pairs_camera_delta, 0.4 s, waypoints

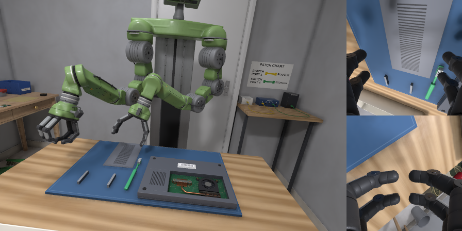R -417 98 621, -25 96 -10, -44 -20 -88, 12, tips 19 -14 130, 18 14 130, -18 14 130, -18 -14 130. L -191 92 760, -41 91 0, 91 41 4, 111, tips 18 64 147, 18 -63 147, -18 -64 147, -18 64 147. Base. Camera 426, 7 -95 -31

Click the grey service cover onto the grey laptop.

R: position x=-1 y=+0 z=+0 grip=+1 thumb thumb_x=+0 thumb_y=+0 thumb_z=+0 index index_x=+0 index_y=+0 index_z=+0 middle middle_x=+0 middle_y=+0 middle_z=+0 ring ring_x=+0 ring_y=+1 ring_z=+0 | L: position x=-16 y=+51 z=+4 rotation rx=+16.0 ry=+7.2 rz=-18.3 grip=+1 thumb thumb_x=+0 thumb_y=+0 thumb_z=+0 index index_x=+0 index_y=-1 index_z=+0 middle middle_x=+0 middle_y=+0 middle_z=+0 ring ring_x=+0 ring_y=+0 ring_z=+0
